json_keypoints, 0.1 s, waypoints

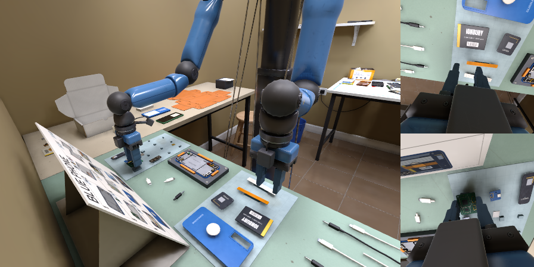R 596 -176 843, 0 0 -100, 4 -100 0, 37. L 451 282 903, 0 0 -100, 0 -100 0, 34. Base. Camera 834 442 1252, -61 -64 -46, -70 71 -6
{"right": {"points": [596.0, -175.8, 962.7, 594.9, -147.2, 842.7, 597.2, -204.1, 842.6]}, "left": {"points": [450.6, 281.5, 1022.5, 451.0, 254.7, 902.5, 451.0, 308.7, 902.5]}, "base": [0.0, 0.0, 0.000]}

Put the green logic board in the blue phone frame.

{"right": {"points": [564.5, -127.1, 969.5, 563.2, -102.0, 849.4, 565.0, -153.1, 849.6]}, "left": {"points": [450.1, 281.8, 1023.1, 450.1, 254.4, 903.1, 450.9, 308.4, 903.0]}, "base": [0.1, -0.2, 0.000]}
